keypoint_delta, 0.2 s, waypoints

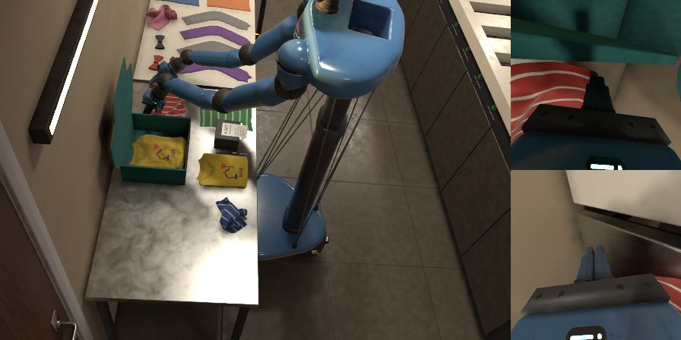R -291 1614 1736, -74 63 -22, 63 77 8, 6. L -294 1609 1527, -43 90 0, -90 -43 -1, 2. Base. Camera 1653, 10 79 61, 99 -13 0

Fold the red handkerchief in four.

R515487501500499499493493499 L515483500504502500496498500 B500500500
